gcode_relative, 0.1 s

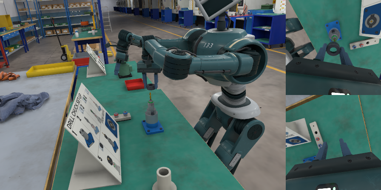R 518 -272 1043, 34 -4 -94, -9 -100 1, 40. L 377 -10 1027, 0 0 -100, 88 -48 0, 41. Base. Camera 599 975 1406, -16 -91 -39, -98 21 -7

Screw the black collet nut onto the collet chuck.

T2 G91 G1 X3.3 Y3.6 Z-7.9 A0.0 B0.0 C0.0 S31.5
